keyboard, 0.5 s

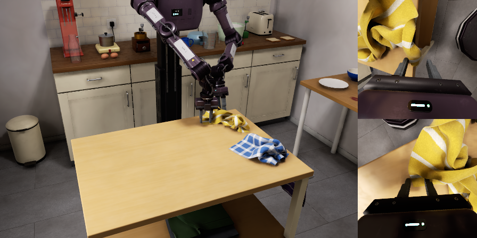R 139 760 1422, 0 100 0, 100 0 7, 37. L 241 767 1576, 13 94 -32, -35 34 87, 49. Base. Camera 1597, 0 47 88, 100 0 0

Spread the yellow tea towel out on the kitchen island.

L> x13
